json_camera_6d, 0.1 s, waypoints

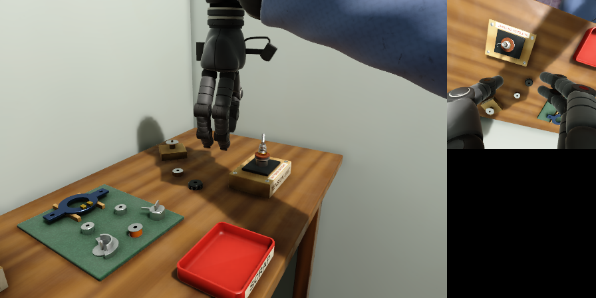R 0 -35 571, -2 92 38, -29 36 -89, 70, tips 0 -48 176, 15 45 176, -15 45 176. Base. Camera 289, 1 -93 -37
{"arm": {"position": [0.000, -0.035, 0.571], "rotation": [0.958, 0.126, -0.258, -0.286, 0.359, -0.888], "gripper": 0.070, "thumb": [0.000, -0.048, 0.176], "index": [0.015, 0.045, 0.176], "middle": [-0.015, 0.045, 0.176]}, "base": [0.000, 0.000, 0.000]}

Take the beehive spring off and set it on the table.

{"arm": {"position": [0.040, -0.057, 0.573], "rotation": [0.954, 0.122, -0.273, -0.298, 0.351, -0.888], "gripper": 0.071, "thumb": [0.000, -0.047, 0.175], "index": [0.015, 0.046, 0.177], "middle": [-0.015, 0.046, 0.177]}, "base": [0.000, 0.000, 0.000]}
